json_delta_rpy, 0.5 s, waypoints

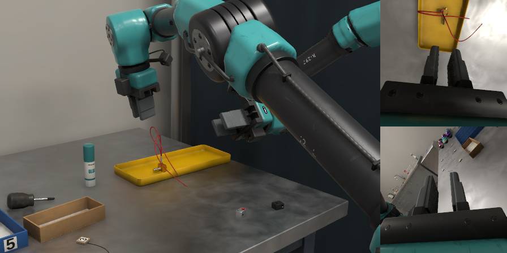R 662 7 151, -2 100 3, 77 3 -64, 22. L 818 116 161, 2 -22 -97, -100 -4 -1, 18. Camera -155 692 437, 78 -57 -27, -59 -81 2

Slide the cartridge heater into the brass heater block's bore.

{"right": {"position": {"x": 0.1, "y": -0.1, "z": -0.1}}, "left": {"position": {"x": -0.4, "y": 5.0, "z": 25.0}, "rotation": {"roll": 0.1, "pitch": 0.2, "yaw": -0.1}}}
